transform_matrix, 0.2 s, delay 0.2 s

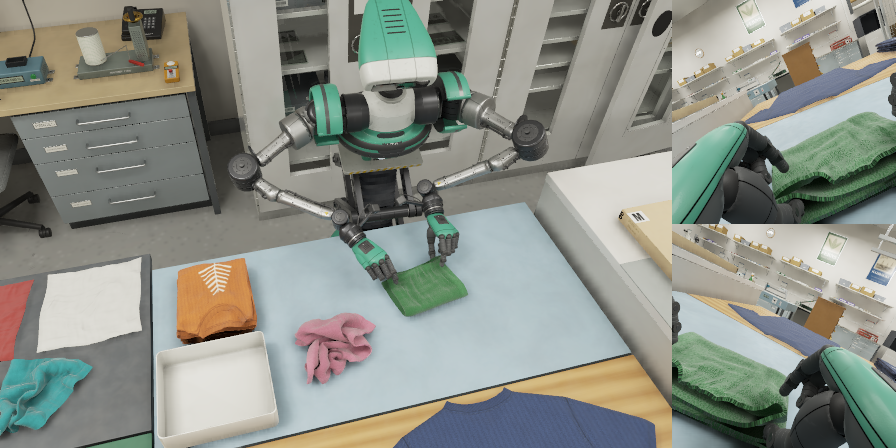R 553 -95 842, 40 42 -82, 82 24 52, 19, tips 15 23 124, 15 71 125, 6 43 74, -10 40 66, -22 39 59. L 511 57 839, 55 -14 -82, -82 -25 -51, 19, tips 15 -23 124, 15 -70 125, 6 -43 74, -10 -41 65, -22 -39 59. Base. Camera 1510 -416 2077, -69 12 -71, 17 98 -1
right matrix: -0.409 0.821 0.399 0.553 0.878 0.235 0.417 -0.095 0.248 0.521 -0.817 0.842; gripper: 0.019; thumb: 0.015 0.023 0.124; index: 0.015 0.071 0.125; middle: 0.006 0.043 0.074; ring: -0.010 0.040 0.066; little: -0.022 0.039 0.059
left matrix: 0.133 -0.822 0.554 0.511 -0.959 -0.248 -0.137 0.057 0.250 -0.513 -0.821 0.839; gripper: 0.019; thumb: 0.015 -0.023 0.124; index: 0.015 -0.070 0.125; middle: 0.006 -0.043 0.074; ring: -0.010 -0.041 0.065; little: -0.022 -0.039 0.059
base: 0.000 0.000 0.000

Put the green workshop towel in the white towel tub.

right matrix: -0.395 0.848 0.353 0.546 0.883 0.243 0.402 -0.096 0.255 0.471 -0.844 0.844; gripper: 0.031; thumb: 0.015 0.015 0.124; index: 0.015 0.079 0.125; ring: -0.010 0.041 0.065; little: -0.021 0.039 0.059
left matrix: 0.146 -0.847 0.511 0.505 -0.956 -0.254 -0.149 0.055 0.256 -0.466 -0.847 0.842; gripper: 0.030; thumb: 0.015 -0.014 0.124; index: 0.015 -0.079 0.125; ring: -0.010 -0.040 0.066; little: -0.021 -0.039 0.059
